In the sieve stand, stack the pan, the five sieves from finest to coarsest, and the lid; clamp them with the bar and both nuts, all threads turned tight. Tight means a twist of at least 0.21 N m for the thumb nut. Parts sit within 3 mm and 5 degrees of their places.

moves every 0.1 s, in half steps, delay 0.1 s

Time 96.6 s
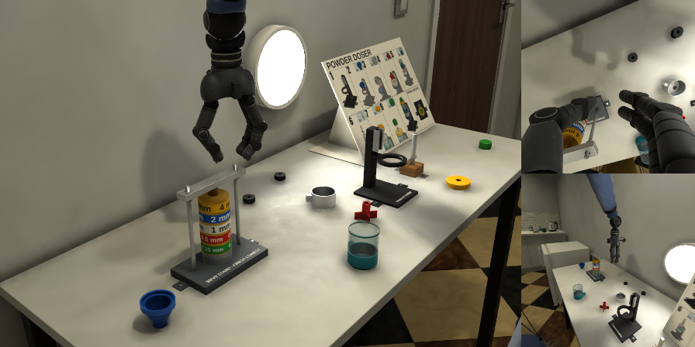C524 R481608520500600499585501553036t500470676i515528678m485528678e586485512

R522570572501436501500e510578538
R520574568503440500500e503566528
R519578561503446500500
R516578552503454500500
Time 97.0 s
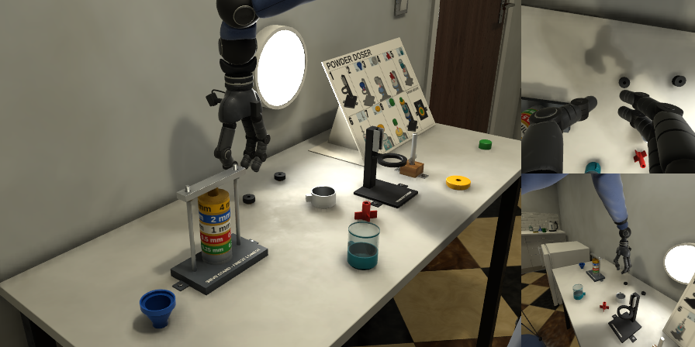C524 R486624536500600499552501586036t500470676i515528678m485528678e587498518

R510564532501470501500
R504544513501486501500
R501520501
R500502497500498500500
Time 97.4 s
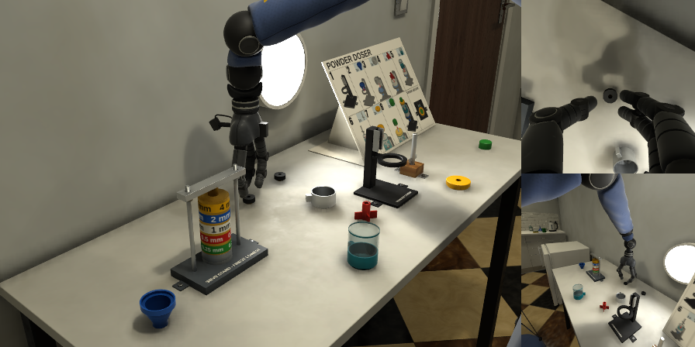C524 R488637543499600500535501594036t500470676i515528678m485528678e585504519

hold
hold
R499506496
R497516497
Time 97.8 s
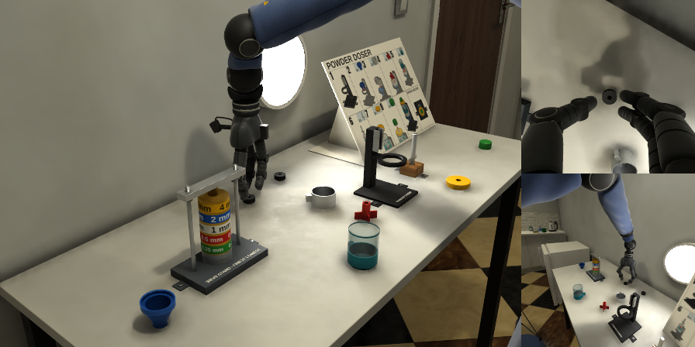C524 R488637543499600499534501594036t500470676i515528678m485528678e585504519

R497520497
R499518496t500503500i500496500m500497500
R500514497t500511500i500490500m500490500
R501508499t500505499i500495499m500496499
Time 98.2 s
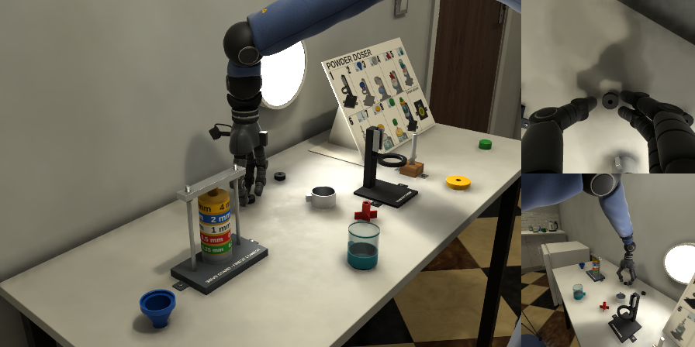C524 R487642543500600499534501594033t500471676i515527678m485527678e584507520

R500504497t500501500i500498500m500499500
R500500497t500503500i500496500m500496500
Rt500503501m500497501
Rm500496501
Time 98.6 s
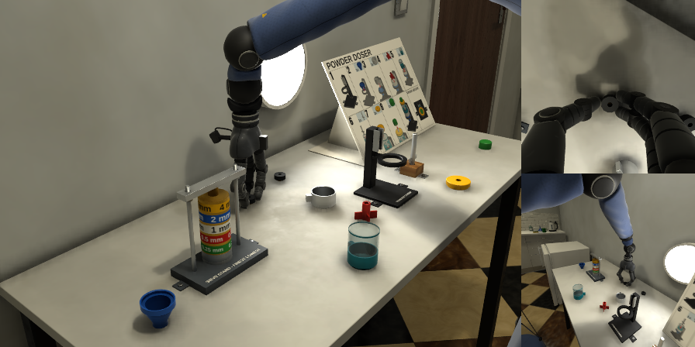C524 R487643543499600499534501594022t500477676i515521678m485522678e584507520

Rt500504499i500497499m500497499
Rt500514494i500489496m500489496
R500498497t500523489i500483492m500482492
R500496497t500521491i500485494m500484494
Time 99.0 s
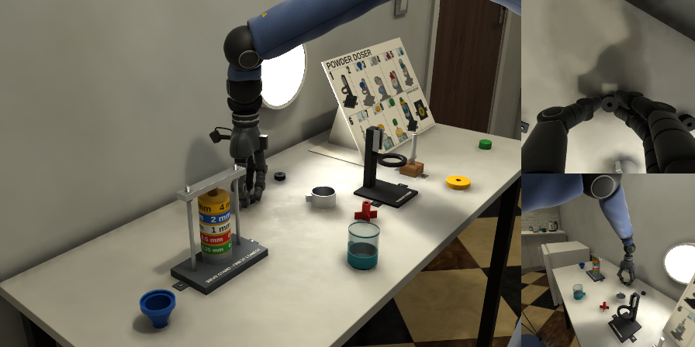C524 R487643543500600499534501594017t500480676i515518677m485520678e584507520

R500488497i500484494m500483493
R500478497t500522491i500483494m500481493
R500466497
R500460497
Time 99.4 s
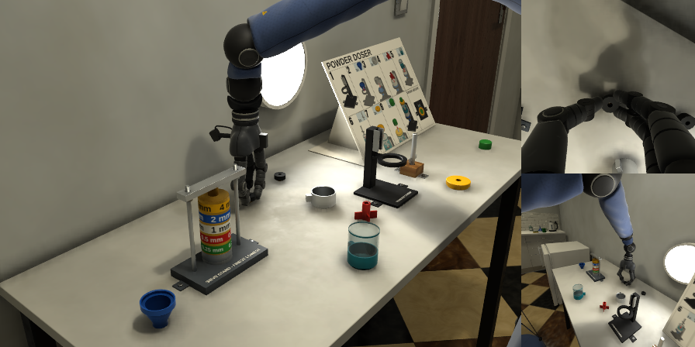C524 R487641543499600499534501594016t500481675i515518677m485520677e585505519

R500462497
R500474497t500519492i500484494m500483494
R500486497t500518492i500485494
Ri500486495m500484494
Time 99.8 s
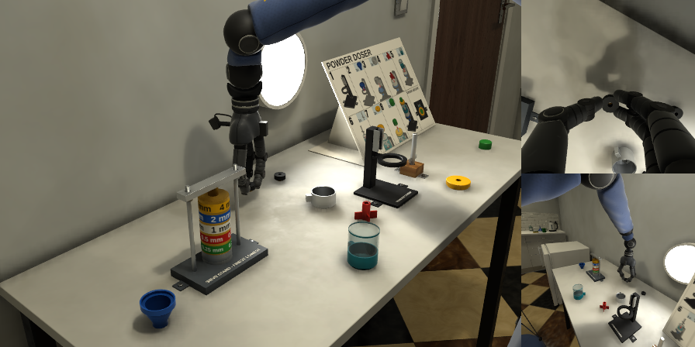C524 R487635543499600499534501594016t500481675i515518677m485520678e586502519

Rt500517493
R500496497m500485494
hold
Rt500516493
R500496497i500487495
R500494497
hold
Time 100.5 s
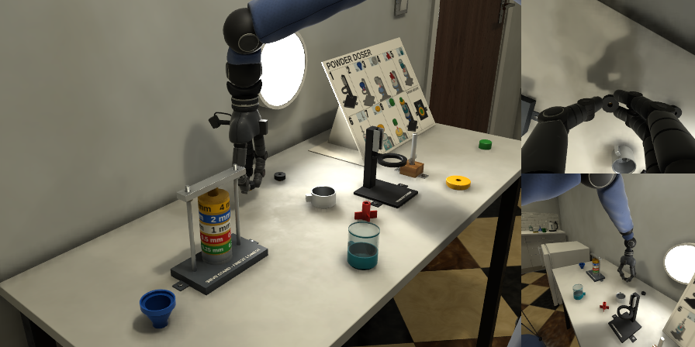C524 R487634543499600499534501594016t500481675i515518677m485520678e586502519

hold
hold
R497480492500498500500
R494460480503496500500
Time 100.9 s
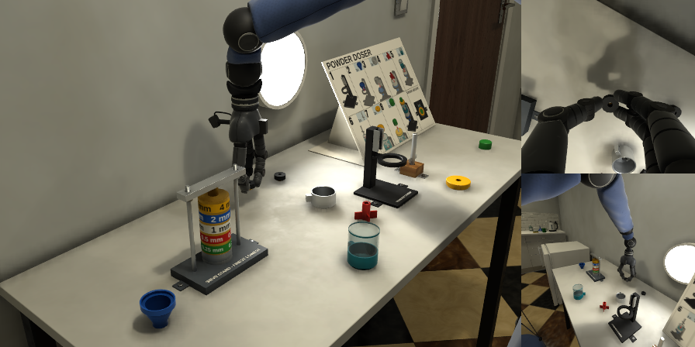C524 R487633542499600499534501594016t500481675i515518677m485520678e586501519

R488436458503490500500
R484424436500482500500
R477418424499478499500
R475420420500478497500
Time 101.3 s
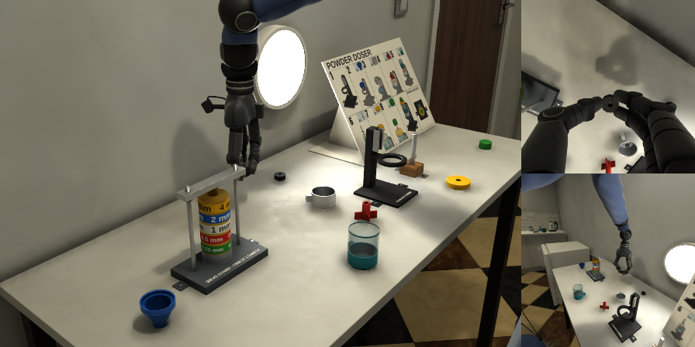C524 R484618531499600500522500597016t500481675i515518677m485520678e586490514

R475424417500478500500
R474424415500476500500e484448468
R477426415499476499500e477448463
R474428412499476499500
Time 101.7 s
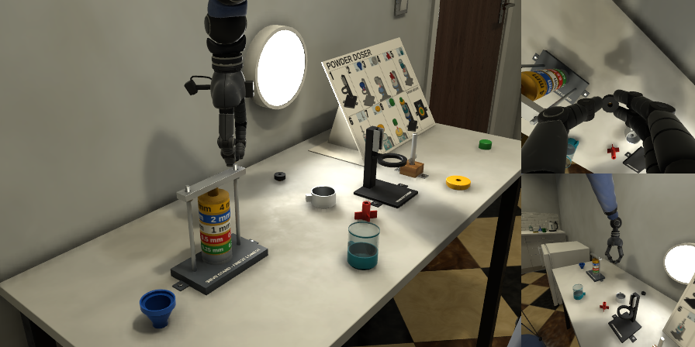C524 R479602513499600501505499600016t500481675i515518677m485520678e583478507

R473438408499476499500
R471448401499474499500
R470460397500472500500
R470466394500470500500
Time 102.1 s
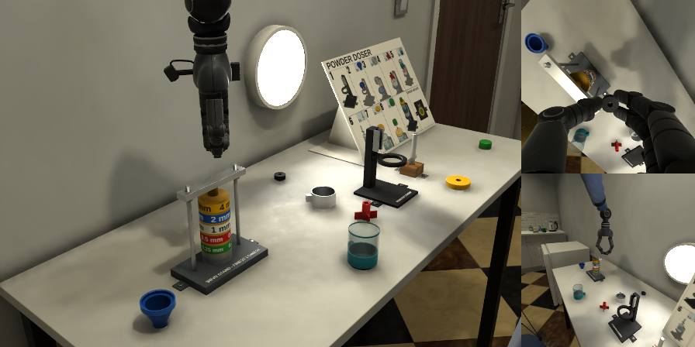C524 R473591492499600501486499599016t500481675i515518677m485520678e578469499

R471476393499470499500
R471484396499472499500
R477498421499478501500
R486506446499484501500
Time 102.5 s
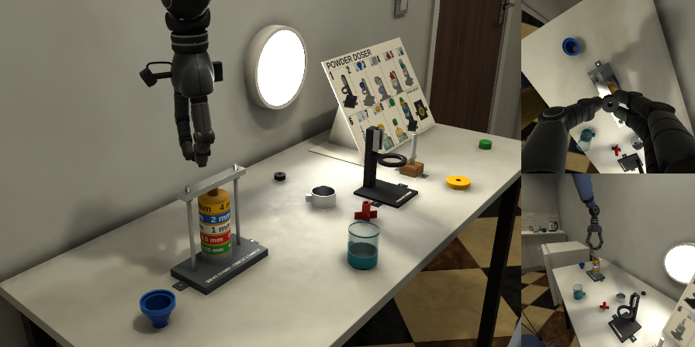C524 R467588472500600501466499594016t500481675i515518677m485520678e570465491

R494506475
hold
R500498497
hold
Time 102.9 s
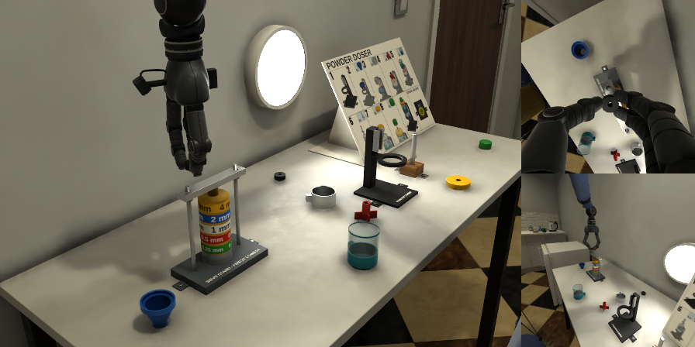C524 R467589469499600500463499593016t500481675i515518677m485520678e569466491

hold
hold
hold
R489508492
R480516486
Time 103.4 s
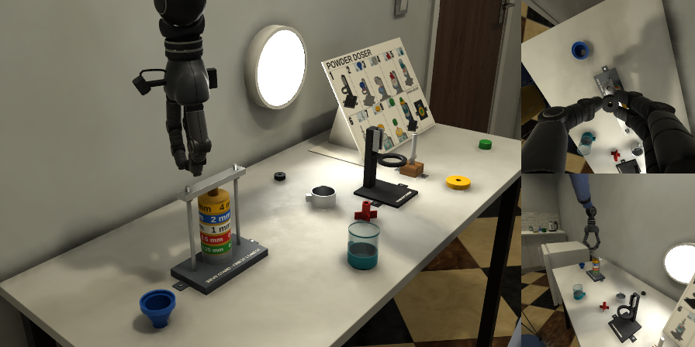C524 R466590468499600500463500593016t500481675i515518677m485520678e568466491

R482520487
R490520493
R499516496
R500512497500506500500
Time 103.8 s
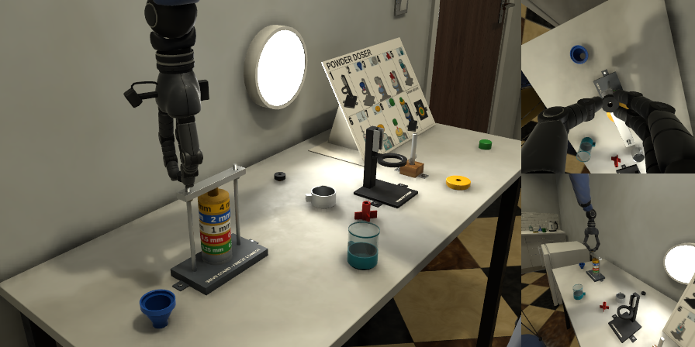C524 R463595467500600500463500593016t500481675i515518677m485520678e564469491

R497506497500540500500e493518507
R496502499501578501500
R497500497501596501500
R497500494500600500500
